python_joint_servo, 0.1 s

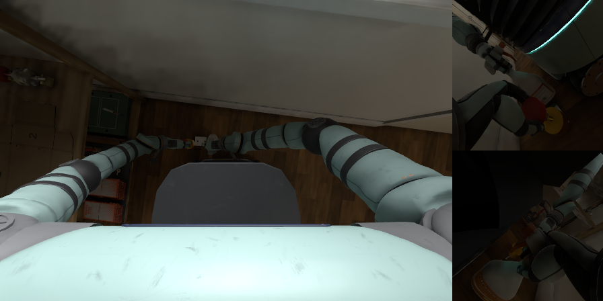R joints 59 12 -106 59 -33 -6 75, 292 67 236, 1 11 -99, -2 99 11, 14, tips 11 26 103, 18 47 103, 1 57 104. L joints 33 33 -62 44 -46 40 19, 305 213 182, 7 -12 -99, -2 99 -13, 44, tips 13 -11 105, 18 -68 105, 4 -68 105. Torso joints 24. Base. Head 0 62. Camera 285 1 1036, -1 0 -100, 0 -100 0
right.servo_j([1.034, 0.214, -1.852, 1.027, -0.577, -0.103, 1.317])
right.gripper.move(0.014)
right.move_thumb(0.011, 0.026, 0.103)
right.move_index(0.018, 0.047, 0.103)
right.move_middle(0.001, 0.057, 0.104)
left.servo_j([0.568, 0.574, -1.075, 0.770, -0.800, 0.693, 0.338])
left.gripper.move(0.044)
left.move_thumb(0.013, -0.011, 0.105)
left.move_index(0.018, -0.068, 0.105)
left.move_middle(0.004, -0.068, 0.105)
torso.move(0.024)
base.move(0.000, 0.000, 0.000)
head.move(0.000, 1.082)

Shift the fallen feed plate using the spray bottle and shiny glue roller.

right.servo_j([1.004, 0.202, -1.816, 0.987, -0.615, -0.073, 1.293])
right.gripper.move(0.000)
right.move_thumb(0.015, 0.055, 0.090)
right.move_index(0.017, 0.039, 0.100)
right.move_middle(0.004, 0.040, 0.097)
left.servo_j([0.579, 0.539, -1.065, 0.696, -0.798, 0.731, 0.294])
left.gripper.move(0.029)
left.move_thumb(0.017, -0.049, 0.092)
left.move_index(0.017, -0.044, 0.100)
left.move_middle(0.004, -0.053, 0.101)
